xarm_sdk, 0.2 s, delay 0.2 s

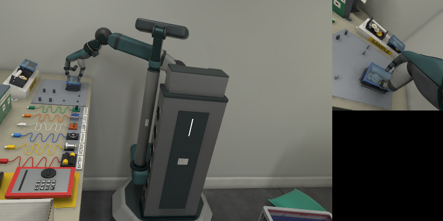R 153 502 840, 1 4 -100, 21 98 4, 17, tips 15 24 124, 16 70 125, 6 44 74. Base. Camera -1112 365 1290, 88 -23 -41, -18 -97 16
arm.set_servo_cartesian([152.6, 502.1, 839.8, 177.5, 0.0, 167.8])
arm.set_gripper_position(155)
arm.move_thumb(15.3, 24.1, 123.7)
arm.move_index(15.5, 69.5, 125.4)
arm.move_middle(6.2, 43.6, 74.2)
base.move(0.0, 0.0, 0.0)

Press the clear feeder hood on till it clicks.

arm.set_servo_cartesian([152.2, 502.1, 823.7, 177.7, 0.0, 167.9])
arm.set_gripper_position(168)
arm.move_thumb(15.4, 22.9, 124.8)
arm.move_index(15.4, 69.8, 125.4)
arm.move_middle(6.2, 43.6, 74.6)
base.move(0.1, 0.0, 0.0)
